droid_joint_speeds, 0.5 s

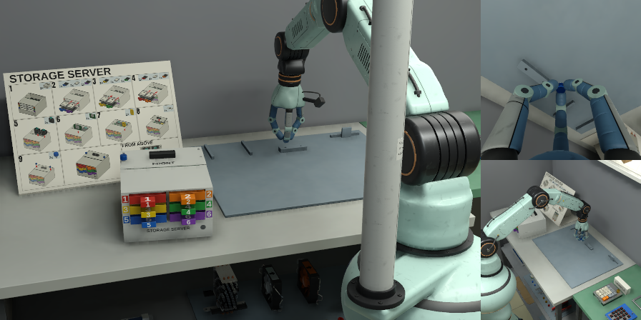R joints 24 53 68 3 55 -105, 581 -255 74, 1 0 -100, 18 98 1, 10, tips 0 -13 147, 12 7 147, -11 7 147. Torso joints 317. Base. Camera -541 931 763, 67 -61 -43, -67 -75 2

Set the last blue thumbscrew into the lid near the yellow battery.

[-0.35, -0.38, 0.53, -0.02, -0.16, -0.78, 1.00, 0.000, 0.000, 0.000, -0.004, -0.003, -0.003, 0.002, -0.002, 0.001, 0.000, 0.000, 0.000, 0.000]
